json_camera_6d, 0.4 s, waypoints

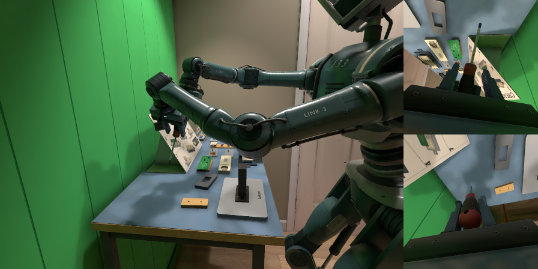R -83 -41 774, -25 97 5, 92 25 -30, 32. L -94 -10 768, 12 60 79, -93 -21 30, 48. Base. Camera 381, -4 -97 -25
{"right": {"position": [-0.083, -0.041, 0.774], "rotation": [0.305, 0.033, 0.952, 0.919, 0.252, -0.303], "gripper": 0.032}, "left": {"position": [-0.094, -0.010, 0.768], "rotation": [-0.345, 0.771, -0.535, -0.931, -0.209, 0.298], "gripper": 0.048}, "base": [0.000, 0.000, 0.000]}

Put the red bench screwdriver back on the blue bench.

{"right": {"position": [-0.082, -0.041, 0.774], "rotation": [0.305, 0.034, 0.952, 0.919, 0.253, -0.303], "gripper": 0.027}, "left": {"position": [-0.093, -0.009, 0.771], "rotation": [-0.345, 0.771, -0.535, -0.931, -0.210, 0.298], "gripper": 0.048}, "base": [0.000, 0.000, 0.000]}
